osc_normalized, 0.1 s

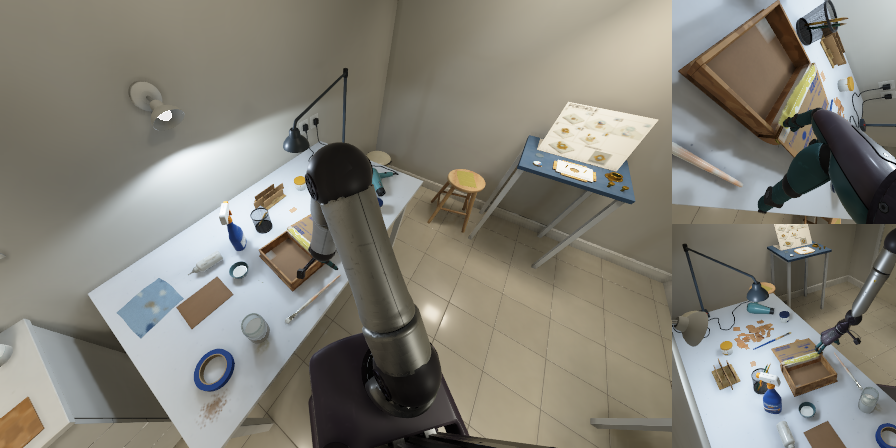R 488 79 90, 3 -41 -91, 86 48 -19, 96, tips 15 -13 123, 24 105 124, 7 107 125, -10 40 66, -22 39 59. Base. Camera 18 138 849, 64 -14 -76, -21 -98 0

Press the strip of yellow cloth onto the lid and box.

[0.000, 0.000, 0.000, 0.000, 0.000, 0.000, -1.00, 0.000, 0.000, 0.000, 0.000, 0.000, 0.000, -0.006, -0.003, 0.000, 0.000, 0.000, 0.000, 0.000, 0.000, 0.000, 0.000, 0.000, 0.000]
